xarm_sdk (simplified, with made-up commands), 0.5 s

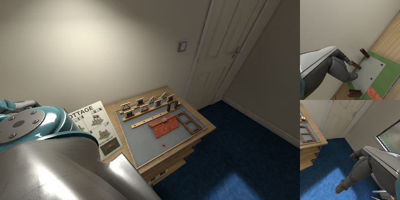R 428 -200 309, 0 0 -100, 100 0 0, 96, tips 15 -12 123, 21 106 124, 4 106 125. L -45 775 164, 2 1 -100, -55 -83 -2, 17, tips 15 -24 125, 15 -70 125, 6 -43 74. Base. Head 43 41. Camera 108 57 617, 55 51 -66, 68 -73 0
right.set_servo_cartesian([428.5, -199.8, 308.6, 180.0, 0.0, 90.0])
right.set_gripper_position(850)
right.move_thumb(15.0, -12.0, 123.1)
right.move_index(21.2, 105.6, 124.3)
right.move_middle(4.0, 106.3, 125.3)
left.set_servo_cartesian([-44.9, 775.1, 163.7, -178.9, -0.5, -33.6])
left.set_gripper_position(153)
left.move_thumb(15.1, -24.2, 124.5)
left.move_index(15.2, -69.7, 125.4)
left.move_middle(6.1, -43.3, 74.0)
base.move(0.0, 0.0, 0.0)
head.move(43.0, 41.4)

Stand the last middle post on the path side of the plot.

right.set_servo_cartesian([428.6, -199.8, 308.5, 180.0, 0.0, 90.0])
left.set_servo_cartesian([79.2, 750.0, 169.6, -177.6, -1.5, -54.2])
left.set_gripper_position(151)
left.move_thumb(15.3, -23.9, 124.5)
left.move_index(14.7, -69.4, 125.3)
left.move_middle(6.0, -43.5, 74.3)
head.move(42.9, 41.4)
